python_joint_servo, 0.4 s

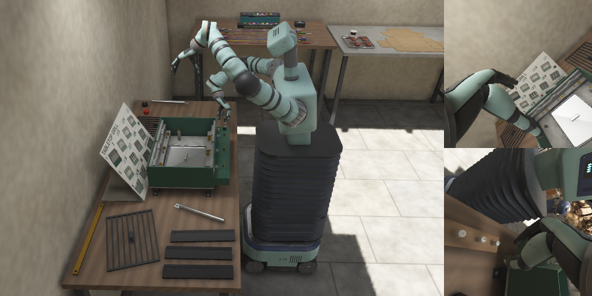R joints 49 69 -48 119 137 -82 -82, 364 -163 99, 22 33 -92, -82 57 0, 17, tips 13 18 105, 13 59 105, 5 36 62. L joints 135 61 -81 87 132 -109 91, 516 127 509, 0 0 -100, -100 0 0, 81, tips 13 10 103, 18 -89 104, 3 -90 105. Torso joints 220. Base. Camera 350 1564 1176, 1 -81 -59, -100 -2 1
right.servo_j([0.852, 1.208, -0.844, 2.069, 2.399, -1.434, -1.424])
right.gripper.move(0.017)
right.move_thumb(0.013, 0.018, 0.105)
right.move_index(0.013, 0.059, 0.105)
right.move_middle(0.005, 0.036, 0.062)
left.servo_j([2.355, 1.070, -1.408, 1.520, 2.299, -1.903, 1.585])
left.gripper.move(0.081)
left.move_thumb(0.013, 0.010, 0.103)
left.move_index(0.018, -0.089, 0.104)
left.move_middle(0.003, -0.090, 0.105)
torso.move(0.220)
base.move(0.000, 0.000, 0.000)

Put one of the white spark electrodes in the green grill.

right.servo_j([0.742, 1.224, -0.835, 2.039, 2.401, -1.466, -1.598])
right.gripper.move(0.009)
right.move_thumb(0.012, 0.020, 0.104)
right.move_index(0.013, 0.057, 0.105)
right.move_middle(0.005, 0.036, 0.063)
left.servo_j([2.355, 1.069, -1.408, 1.519, 2.298, -1.903, 1.584])
